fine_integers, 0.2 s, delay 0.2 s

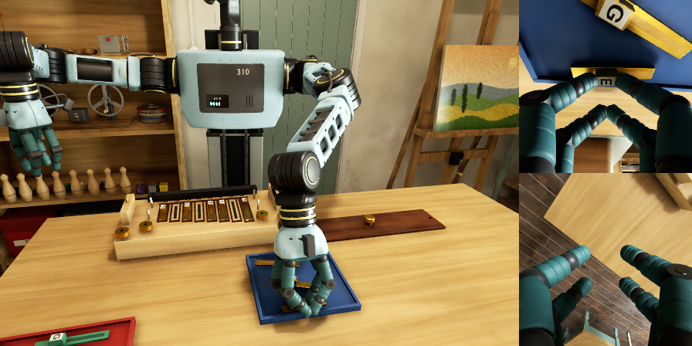R 460 -383 192, 0 0 -100, 62 78 0, 27, tips 19 -22 131, 19 22 131, -19 22 131, -19 -22 131. L 690 139 32, 36 8 -93, -22 98 -1, 15, tips 19 16 130, 19 -15 130, -19 -4 130, -19 7 130. Base. Camera 1083 46 442, -92 4 -40, 4 100 1
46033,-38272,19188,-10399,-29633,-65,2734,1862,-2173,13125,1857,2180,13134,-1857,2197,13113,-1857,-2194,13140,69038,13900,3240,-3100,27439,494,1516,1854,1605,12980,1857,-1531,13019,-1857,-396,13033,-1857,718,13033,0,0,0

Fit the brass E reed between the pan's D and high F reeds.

46063,-38258,19187,-10399,-29636,-72,2741,1862,-2165,13117,1857,2217,13142,-1857,2151,13122,-1857,-2179,13153,68798,13682,5125,-2674,27496,450,16,1854,1012,12874,1857,-562,12719,-1857,653,12580,-1857,-238,12574,2,-4,-1
